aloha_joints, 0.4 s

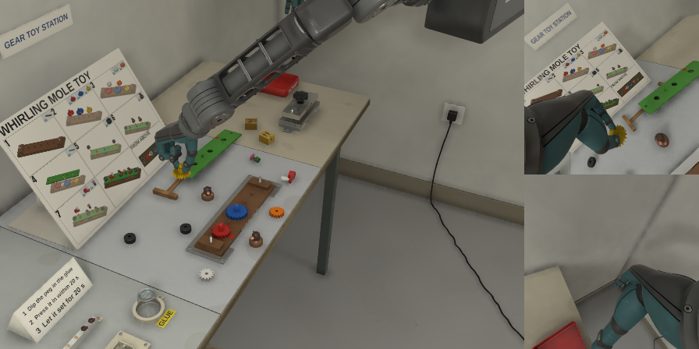R joints 81 17 -91 91 -125 88 -57, 560 25 200, -1 32 -95, 74 -64 -23, 72, tips 15 -12 123, 16 105 124, 6 44 75, -10 40 66. L joints 40 112 -89 86 -12 22 106, 288 742 127, 0 0 -100, -99 -12 0, 2, tips 15 -34 124, 16 -58 125, 7 -44 67, -11 -41 60. Torso joints 385. Base. Camera -514 1403 862, 52 -61 -59, -75 -66 1
[0.695, 1.949, -1.545, 1.493, -0.201, 0.389, 1.853, 0.03, 0.015, -0.034, 0.124, 0.016, -0.058, 0.125, 0.007, -0.044, 0.067, -0.011, -0.041, 0.060, 1.421, 0.291, -1.590, 1.596, -2.185, 1.532, -0.989, 0.75, 0.015, -0.012, 0.123, 0.016, 0.105, 0.124, 0.006, 0.044, 0.075, -0.010, 0.040, 0.066, 0.385, 0.000, 0.000, 0.000]

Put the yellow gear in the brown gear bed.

[0.762, 2.076, -1.635, 1.720, -0.183, 0.353, 1.718, 0.00, 0.016, -0.038, 0.122, 0.017, -0.054, 0.124, 0.007, -0.044, 0.067, -0.011, -0.041, 0.060, 1.422, 0.291, -1.590, 1.596, -2.185, 1.532, -0.989, 0.75, 0.015, -0.012, 0.123, 0.016, 0.106, 0.124, 0.006, 0.044, 0.075, -0.010, 0.040, 0.066, 0.385, 0.000, 0.000, 0.000]
